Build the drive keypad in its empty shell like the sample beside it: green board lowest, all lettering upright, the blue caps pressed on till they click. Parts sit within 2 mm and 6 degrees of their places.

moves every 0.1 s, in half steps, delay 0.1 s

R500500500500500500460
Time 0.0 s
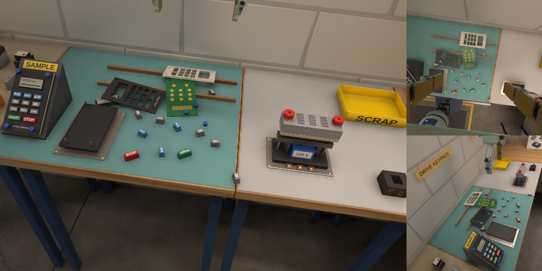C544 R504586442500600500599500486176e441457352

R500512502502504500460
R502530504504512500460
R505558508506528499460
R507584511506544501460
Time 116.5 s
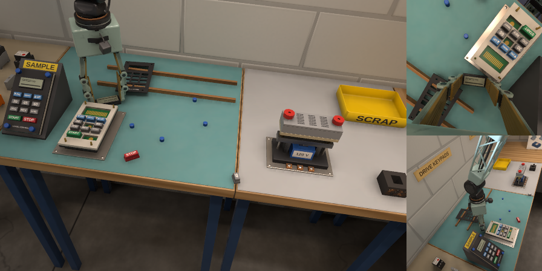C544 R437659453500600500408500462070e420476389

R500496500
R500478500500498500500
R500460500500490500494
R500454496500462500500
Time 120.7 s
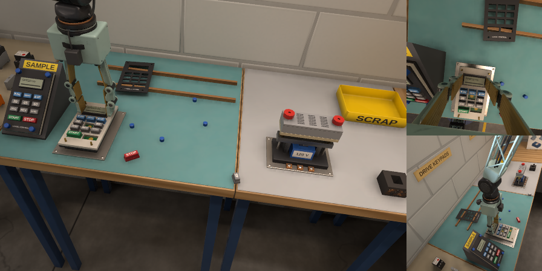C544 R434652431500600500599500486073e418465376

R522458472500490500500
R546468450500482500500
R566482426500470502500
R575492413500458500500
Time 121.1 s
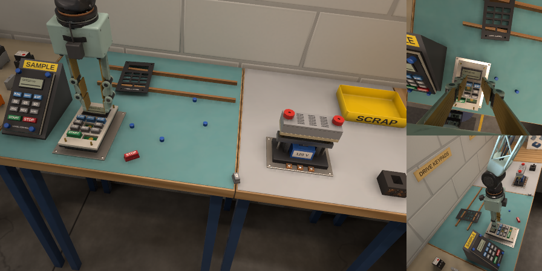C544 R439645426500600500600500494047e419459367

R580500407498452500500
R578504409498452498500
R573524415498458498500
R562540428498464496500
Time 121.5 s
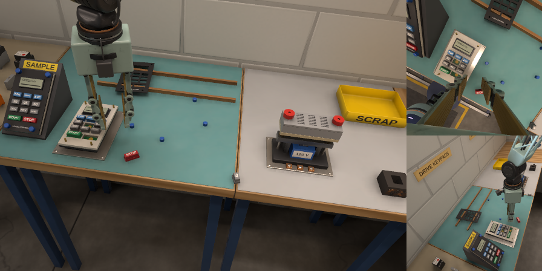C544 R455644406499600502596501527047e430455356

R540548454496476496500
R516542478496488496500
R504526496
hold
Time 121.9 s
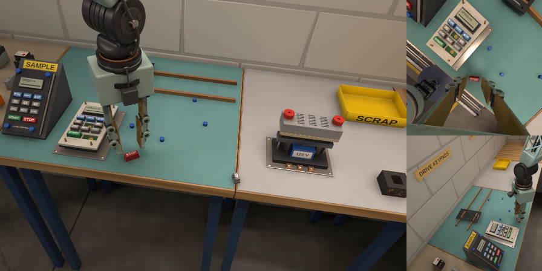C544 R464652396499600502590501544047e441459357

R500500500
hold
R500502500
R500510500
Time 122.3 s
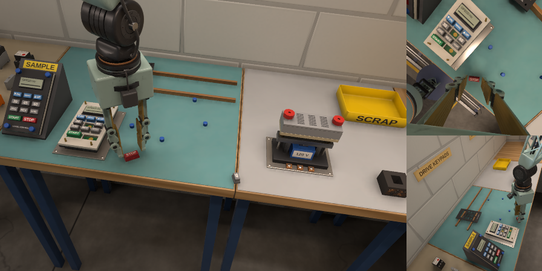C544 R464654396500600500589500545047e440460358

R500518500
R500520500
R500516498500500500483
R500510500
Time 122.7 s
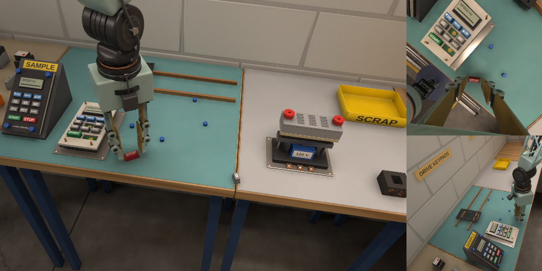C544 R464657396500600500590500545047e442462361

R500504500
hold
hold
hold
